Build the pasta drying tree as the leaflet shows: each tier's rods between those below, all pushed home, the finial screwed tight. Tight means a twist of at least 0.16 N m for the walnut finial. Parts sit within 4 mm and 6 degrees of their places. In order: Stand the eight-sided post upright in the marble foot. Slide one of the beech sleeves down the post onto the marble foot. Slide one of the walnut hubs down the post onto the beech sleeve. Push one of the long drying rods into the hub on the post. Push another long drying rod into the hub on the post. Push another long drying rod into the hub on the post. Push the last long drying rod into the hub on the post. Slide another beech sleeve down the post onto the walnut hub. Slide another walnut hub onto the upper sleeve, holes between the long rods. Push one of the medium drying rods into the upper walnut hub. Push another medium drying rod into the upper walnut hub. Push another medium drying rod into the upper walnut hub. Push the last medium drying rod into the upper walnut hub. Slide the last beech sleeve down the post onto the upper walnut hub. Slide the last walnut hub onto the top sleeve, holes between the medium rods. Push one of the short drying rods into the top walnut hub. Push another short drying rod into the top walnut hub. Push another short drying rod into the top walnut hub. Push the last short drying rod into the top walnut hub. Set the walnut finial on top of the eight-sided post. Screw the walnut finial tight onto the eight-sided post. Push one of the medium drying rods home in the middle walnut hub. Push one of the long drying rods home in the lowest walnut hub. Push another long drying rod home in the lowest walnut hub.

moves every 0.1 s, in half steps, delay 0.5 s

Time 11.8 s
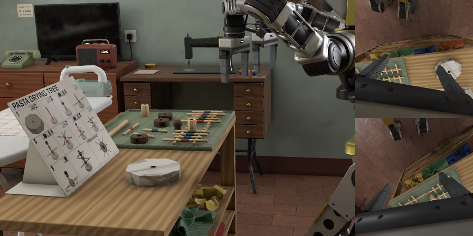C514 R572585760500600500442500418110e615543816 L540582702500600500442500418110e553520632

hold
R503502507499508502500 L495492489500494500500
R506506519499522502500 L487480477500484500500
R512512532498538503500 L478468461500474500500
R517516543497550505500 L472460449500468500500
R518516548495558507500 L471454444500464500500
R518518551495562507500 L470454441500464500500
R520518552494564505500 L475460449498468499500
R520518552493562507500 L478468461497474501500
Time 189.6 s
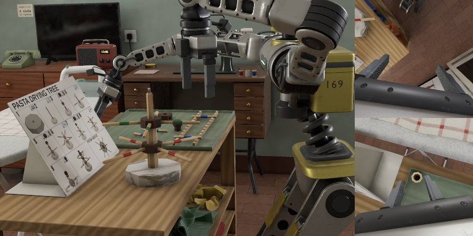C514 R420623761452587487474500597049e516558768 L507566581500600500540500408110e568527544

R494524498
R487544498500498500500
R485556497
R488556497500498500500
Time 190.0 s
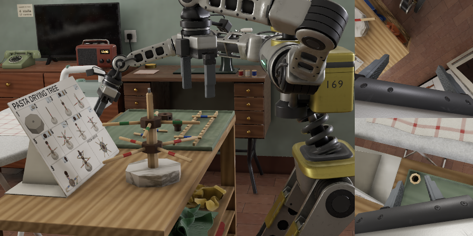C514 R419623762452587488476500597049e516559767 L507566581500600500540500408110e568527544

R491546499
R494532501
R497518501
hold
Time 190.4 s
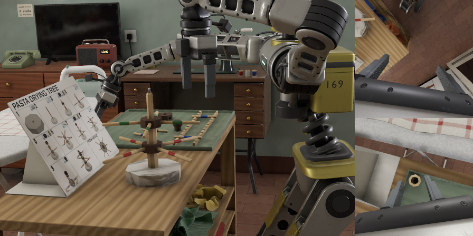C514 R417629762452587487475500597049e514562765 L507566581500600500540500408110e568527544

hold
R500498500500500500460
R500498500500500500460
R500500500500500500462
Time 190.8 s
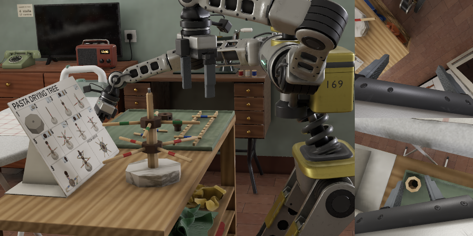C514 R416639761452587487475500597049e511570760 L507566581500600500540500408110e568527544

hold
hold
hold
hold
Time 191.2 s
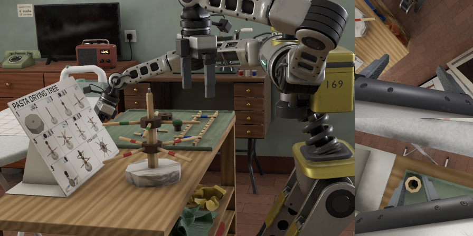C514 R416639761452587487475500597029e511570760 L507566581500600500540500408110e568527544

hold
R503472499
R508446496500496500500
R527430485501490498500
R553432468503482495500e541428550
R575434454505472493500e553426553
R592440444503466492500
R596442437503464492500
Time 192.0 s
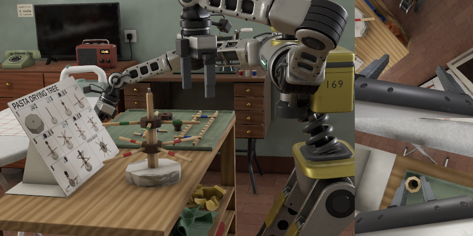C514 R416637761452587487474500597029e511569761 L507566581500600500540500408110e568527544

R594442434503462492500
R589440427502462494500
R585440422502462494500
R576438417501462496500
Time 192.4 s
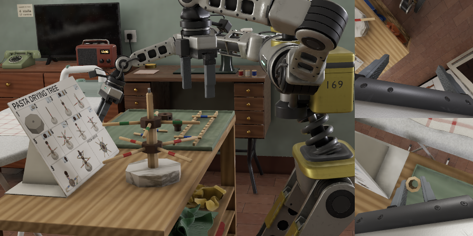C514 R428620754456588482459498591030e523552774 L507566581500600500540500408110e568527544

R570438412498462496500e514472500
R564438406498462496500e504470491
R558438401497462498500e492470483
R550438396497462498500
